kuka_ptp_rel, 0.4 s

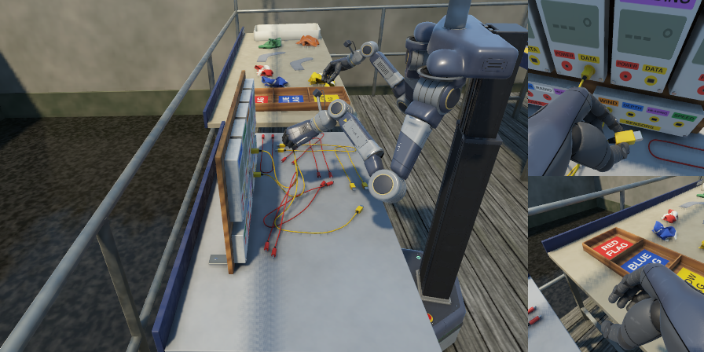R joints 89 38 -47 109 46 -79 42, 456 -465 247, 49 37 -79, 64 -77 4, 26, tips 15 26 124, 21 67 126, 4 67 125, -12 68 122, -28 70 109. L joints 47 37 -78 114 1 -78 98, 535 110 190, 44 -47 -76, -76 -65 -3, 6, tips 15 -30 124, 16 -56 126, 7 -45 63, -10 -43 56, -22 -41 51. Torso joints 614. Base. Camera 299 1327 809, 22 -82 -53, -97 -24 -3

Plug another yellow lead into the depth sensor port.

R: PTP_REL {A1 0.04, A2 -0.03, A3 0.01, A4 0.05, A5 0.01, A6 -0.02, A7 -0.02}
R: GRIP(25.5)
L: PTP_REL {A1 -21.97, A2 0.47, A3 6.16, A4 -9.22, A5 -14.33, A6 -15.25, A7 19.10}
L: GRIP(0.0)
